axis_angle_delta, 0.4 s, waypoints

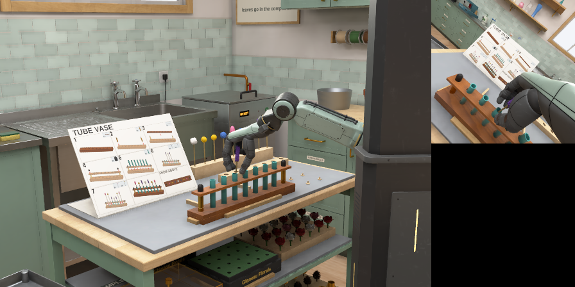R 233 419 152, 9 14 -99, 57 80 17, 23, tips 19 36 149, 32 78 151, 8 78 150, -13 48 76. Base. Camera -1382 484 592, 98 0 -22, 0 -100 -1

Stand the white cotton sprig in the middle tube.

position: 0.0 0.0 0.0; gripper: 3.8; thumb: 0.0 -0.8 0.0; index: -0.2 0.7 -0.1; middle: 0.0 0.7 0.0; ring: 0.0 0.1 0.4
base: 0.0 0.0 0.0
